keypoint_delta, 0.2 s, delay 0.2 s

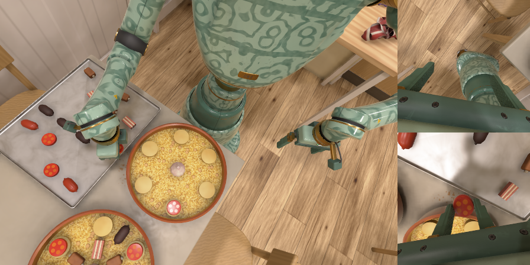R -151 666 188, 0 100 -1, -11 1 99, 38. L 425 628 204, 0 100 1, -99 -1 12, 110. Base. Camera 1518, 14 93 35, 99 -15 0

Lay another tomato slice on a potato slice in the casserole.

R600489499501501505502500496 L500500500 B500500500
